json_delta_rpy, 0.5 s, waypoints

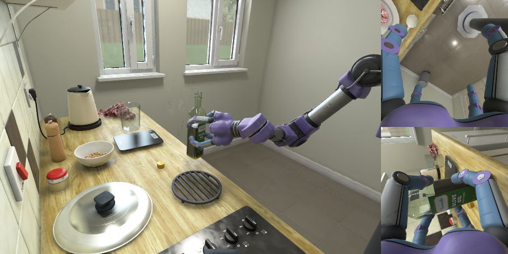R 523 -628 143, 24 -92 -32, 69 39 -61, 74, tips 0 -47 179, 43 -9 178, -5 47 179, -45 13 178. L 329 363 449, 0 0 -100, 0 -100 0, 195, tips 0 110 179, 110 0 179, 0 -110 179, -110 0 179. Camera 996 22 494, -51 -76 -39, -84 54 4

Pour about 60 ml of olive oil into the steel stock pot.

{"right": {"position": {"x": -0.6, "y": -0.3, "z": -17.8}, "rotation": {"roll": 0.0, "pitch": 0.1, "yaw": 0.0}, "grip": 0.30, "thumb": {"thumb_x": 0.0, "thumb_y": 17.2, "thumb_z": -6.0}, "index": {"index_x": -24.0, "index_y": 11.3, "index_z": -10.0}, "middle": {"middle_x": 4.3, "middle_y": -28.0, "middle_z": -11.0}, "ring": {"ring_x": 26.0, "ring_y": -15.9, "ring_z": -10.0}}, "left": {"position": {"x": -0.4, "y": 0.2, "z": 0.0}}}
